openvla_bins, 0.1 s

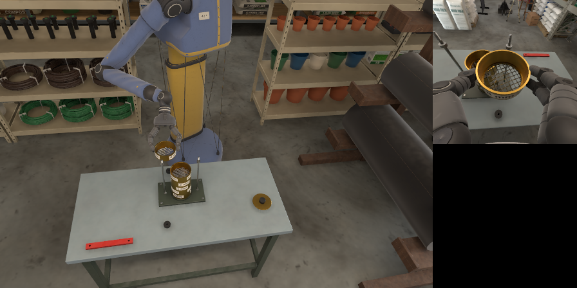R -261 18 1436, 3 98 -18, -99 0 -13, 97, tips 0 -64 176, 15 56 178, -15 54 178. Base. Camera 1345, 8 -68 -73

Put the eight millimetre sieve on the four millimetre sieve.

142 134 124 128 129 129 138 128 128 128 128 128 128 128 128 128 128 128 128
